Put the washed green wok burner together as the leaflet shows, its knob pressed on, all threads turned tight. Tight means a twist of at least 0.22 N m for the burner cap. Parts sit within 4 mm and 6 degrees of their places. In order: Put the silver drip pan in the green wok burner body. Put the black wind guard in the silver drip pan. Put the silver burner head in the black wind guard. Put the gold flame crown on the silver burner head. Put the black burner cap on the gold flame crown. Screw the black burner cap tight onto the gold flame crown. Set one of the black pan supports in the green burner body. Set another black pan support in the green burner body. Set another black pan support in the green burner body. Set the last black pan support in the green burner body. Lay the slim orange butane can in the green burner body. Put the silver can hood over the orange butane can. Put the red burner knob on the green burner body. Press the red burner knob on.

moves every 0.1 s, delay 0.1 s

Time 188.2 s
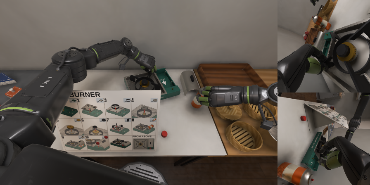C553 R571609326480572567404498473016t515531625i524562626m506562625r490540566l479539560e632561235 L516628388525593527409513539000t514459624i523447625m506446625r490457555l478458551e444567327 E515553

Lt500504499i500495500m500495500
Lt501509499i500491500m500491500r500502504l500501504
Lt501508500i501493500m500493500l500501503
Lt501505501i500496500m500498500r500502507l501502506
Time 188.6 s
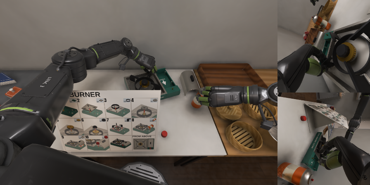C553 R571609326480572567404498473016t515531625i524562626m506562625r490540566l479539560e632561235 L516628388525593527409513539009t514464624i523441625m506440625r490457556l478459551e444567327 E515553

Lt500501501r500501504l501501502
Ll501502503
Lt500499500r500500502l501501503
L499499499
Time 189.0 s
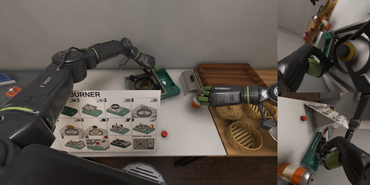C553 R571609326480572567404498473016t515531625i524562626m506562625r490540566l479539560e632561235 L516628388525593527409513539017t515469624i523437625m506438625r490459562l478461556e444567327 E515553

Lr500500502
Lr500500502
Ll500499501
hold
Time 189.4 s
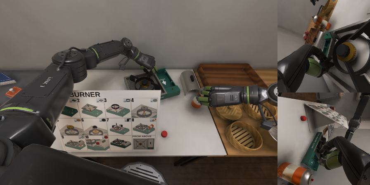C553 R571609326480572567404498473016t515531625i524562626m506562625r490540566l479539560e632561235 L516628388525593527409513539017t515469624i523437625m506438625r490459565l479461559e444567327 E515553

hold
hold
R493490502501501500500t500496500i500504500m500504500 L499489499
R487480506501503500500t500484500i500516500m500516500 L498478498501501500500
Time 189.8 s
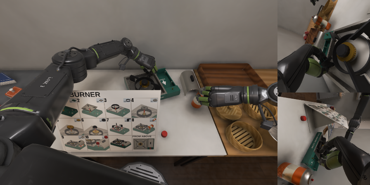C553 R571609326480572567404498473016t515531625i524562626m506562625r490540566l479539560e632561235 L516628388525593527409513539017t515469624i523437625m506438625r490459566l479461560e444567327 E515553

R480470511502505500500t500474500i500527500m500526500 L492467494505504499500
R474463514504507501500 L486462489509507498500
R471459516506509501500i500512499 L477465483511509496500
R472459517507512501500e496481521 L471472477512510496500e450487487
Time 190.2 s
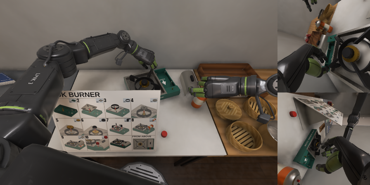C553 R563598331485569571402498480062t515509625i524586626m507586625r490540566l479539560e631558240 L514615386528591532411511545017t515469624i523437625m506438625r490459566l479461560e434560327 E515553

R475464516507514501500 L467480474513510496500e451492484
R479470513508515500500 L467488472513510495500e453499480
R484479510508516500500 L469497475512511494500e460505479
R489487508508517500500 L474503479511510495500
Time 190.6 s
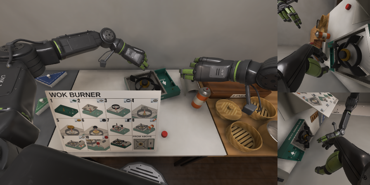C553 R554582339500561579400500500070t515504625i524589625m507589625r490540566l479539560e630550248 L501606376539581545420506559017t515469624i523437625m506438625r490459566l479461560e412557320 E515553

R494492507509517499500 L484505486509508496500
R498499506509516499500 L492507492507506496500
R503506504509516498500 L497505496
R506512501509517497500
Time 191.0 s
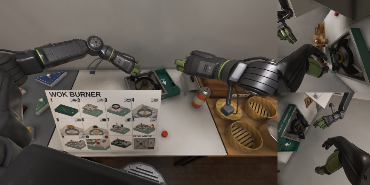C553 R551579343521551584403500524070t515504625i524589625m506589625r490540566l479539560e627554255 L494608371550571550428502569017t515469624i523437625m506438625r490459566l479461560e403560313 E515553

R510519498509517497500 L500499499500501500500
R513526496509516497500
R516534493508515496500
R520541491507515496500
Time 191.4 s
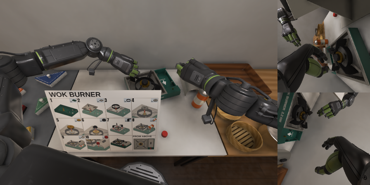C553 R556587342543539581412499547070t515504625i524589625m506589625r490540566l479539560e624568258 L493609370551570550429502570017t515469624i523437625m506438625r490459566l479461560e402561313 E515553

R522545489506513496500e497530485
R523545488505510496500e498524482
R523544488504508496500e499520481
R522543488503507497500
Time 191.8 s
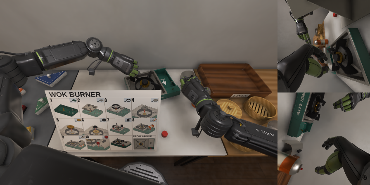C553 R566606338560530574422499563070t515504625i524589625m506589625r490540566l479539560e622581251 L494609370551570550429502570017t515469624i523437625m506438625r490459566l479461560e402561313 E515553

R518536489502505498500
R513526492
R507513495
R503504498500501500500
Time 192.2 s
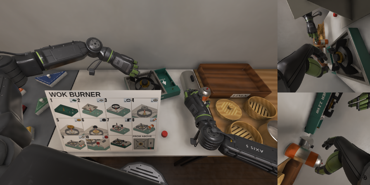C553 R574622334566526571427499569070t515504625i524589625m506589625r490540566l479539560e622587244 L494609370551570550429502570017t515469624i523437625m506438625r490459566l479461560e402561313 E515553

hold
hold
R499498499
hold
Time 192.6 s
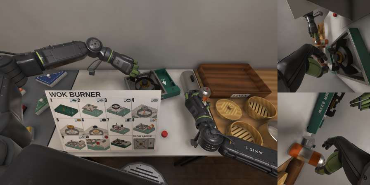C553 R575623333567526570428499569070t515504625i524589625m506589625r490540566l479539560e622588244 L494609370551570550429502570017t515469624i523437625m506438625r490459566l479461560e402561313 E515553

L501499498
L502499499
L501499499
hold
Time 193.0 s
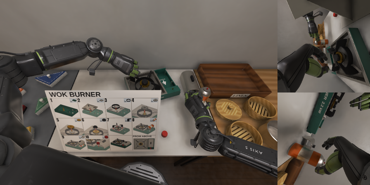C553 R574623333567526570428499569070t515504625i524589625m506589625r490540566l479539560e621588244 L494609370551570550429502570017t515469624i523437625m506438625r490459566l479461560e402561313 E515553

hold
R506506505
R513513512500500499500
R516515514
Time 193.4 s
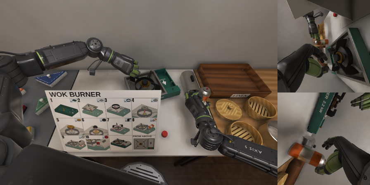C553 R576625335567525570428500569070t515504625i524589625m506589625r490540566l479539560e621588244 L494609370551570550429502570017t515469624i523437625m506438625r490459566l479461560e403561313 E515553

R514514514500500499500
R512512512
R510509509e499499505
R505505504
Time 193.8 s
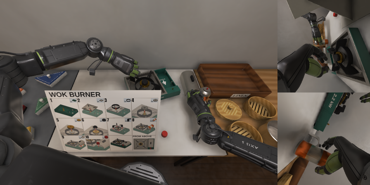C553 R582631341567525570428501569070t515504625i524589625m506589625r490540566l479539560e621588245 L494609370551570550429502570017t515469624i523437625m506438625r490459566l479461560e402561313 E515553

hold
hold
R500498499t500503499i500494500m500495500
hold
Rt500504500i500494500m500495500
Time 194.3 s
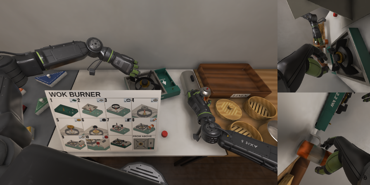C553 R583632342567525570428501569068t515505625i524588625m506588625r490540566l479539560e621588246 L494609370551570550429502570017t515469624i523437625m506438625r490459566l479461560e402561313 E515553

Rt500506500i500495500m500495500
Rt500506500i500494500m500495500
Rt500505500i500495500m500495500
Rt500505500i499500500m500495500
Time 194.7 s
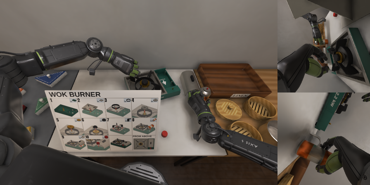C553 R583632342567525570428501569055t515511624i524580625m506581625r490540566l479539560e621588246 L494609370551570550429502570017t515469624i523437625m506438625r490459566l479461560e402561313 E515553

Rt500501500i499500500m499500500
Rt501512499i499495500m500496499r500500499l500500499
Rt501522497i499488499m500490498r500500497l501500497
R500497499t502529494i499484498m500486496
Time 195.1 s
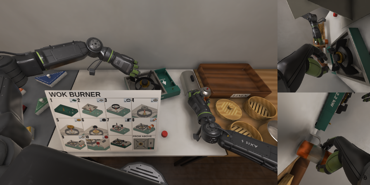C553 R583632342567525570428501569051t515513624i523579625m506580625r490540565l479539559e621588246 L494609370551570550429502570017t515469624i523437625m506438625r490459566l479461560e402561313 E515553

R500489499r500500497
R500480500500502501500t502530494i499484497m499485496r500500497l501500497
R499478502497507503500
R496481503493512505500r500500497
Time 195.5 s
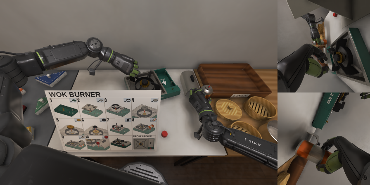C553 R583628342568525569429500570050t516514624i524578625m506579625r490540562l479539556e621586245 L494609370551570550429502570017t515469624i523437625m506438625r490459566l479461560e402561313 E515553

R493483505492515506500t501530493r500501497l500500498
R493484507492515507500
R493485508492515507500 L500499499
R493485508493515508500r499501498l500501499e482499530
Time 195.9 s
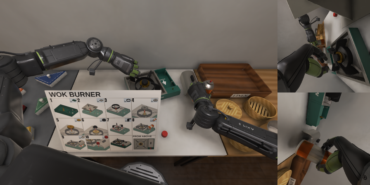C553 R581620344578540548446504584049t515514624i524578625m506578625r490540558l479539553e617587255 L494609370551570550429502570017t515469624i523437625m506438625r490459566l479461560e402561313 E515553

R491487508494515508500e480499530
R491487510494516508500
R490488511494516509500r500501499l500501499
R490489511495515510500
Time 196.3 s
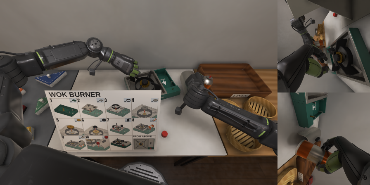C553 R577616348581554524467508594049t515514624i524578625m506578625r490541557l479540552e609587267 L494609370551570550429502570017t515469624i523437625m506438625r490459566l479461560e402561313 E515553

R491490511496515510500
R491490512496515510500t500530493r500502499l500501499
R490491513497515510500
R490492513498515510500
